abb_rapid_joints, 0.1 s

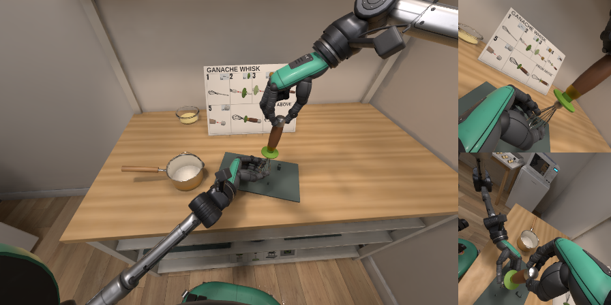R joints 108 42 -91 93 128 -71 -45, 460 -52 295, -3 2 -100, -7 100 2, 15, tips 12 29 124, 25 59 125, 6 61 125, -10 41 57, -22 42 51. L joints -1 20 -35 120 -13 -28 108, 454 -37 118, 39 -89 -25, -92 -40 0, 21, tips 15 -27 124, 21 -62 126, 4 -64 126, -12 -58 122, -28 -59 109. Torso joints 286. Base. Head 9 41. Camera 118 12 522, 69 11 -72, 15 -99 -1
T_ROB_R: MoveAbsJ [107.8,42.1,-90.7,93.0,127.7,-70.7,-44.7], vmax, fine, tool0;
T_ROB_R: g_MoveTo 15.3;
T_ROB_R: Set_thumb [12.4,29.3,124.1];
T_ROB_R: Set_index [24.9,58.5,125.3];
T_ROB_R: Set_middle [6.2,60.8,124.8];
T_ROB_R: Set_ring [-10.2,41.4,56.5];
T_ROB_R: Set_little [-21.7,41.5,51.2];
T_ROB_L: MoveAbsJ [-0.5,20.4,-35.2,120.1,-13.5,-28.2,108.3], vmax, fine, tool0;
T_ROB_L: g_MoveTo 20.8;
T_ROB_L: Set_thumb [15.1,-26.9,124.0];
T_ROB_L: Set_index [21.3,-61.6,125.7];
T_ROB_L: Set_middle [3.7,-63.8,125.7];
T_ROB_L: Set_ring [-12.3,-57.6,121.5];
T_ROB_L: Set_little [-28.0,-58.6,109.0];
Set_torso [286.3];
Set_base [0.0,0.0,0.0];
Set_head [8.6,41.3];

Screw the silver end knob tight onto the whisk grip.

T_ROB_R: MoveAbsJ [115.1,47.0,-97.5,103.5,118.0,-58.6,-17.6], vmax, fine, tool0;
T_ROB_R: g_MoveTo 0.7;
T_ROB_R: Set_thumb [18.8,58.4,113.0];
T_ROB_R: Set_index [21.5,45.5,120.3];
T_ROB_R: Set_middle [5.6,48.3,118.9];
T_ROB_R: Set_ring [-10.0,41.3,56.6];
T_ROB_R: Set_little [-21.3,41.5,51.0];
T_ROB_L: MoveAbsJ [-0.4,20.5,-35.1,120.6,-13.3,-28.7,108.3], vmax, fine, tool0;
T_ROB_L: g_MoveTo 5.4;
T_ROB_L: Set_thumb [16.9,-52.7,115.1];
T_ROB_L: Set_index [19.8,-49.4,121.5];
T_ROB_L: Set_middle [4.4,-49.3,117.6];
T_ROB_L: Set_ring [-12.7,-56.9,121.6];
T_ROB_L: Set_little [-27.9,-58.6,109.0];
Set_torso [284.6];
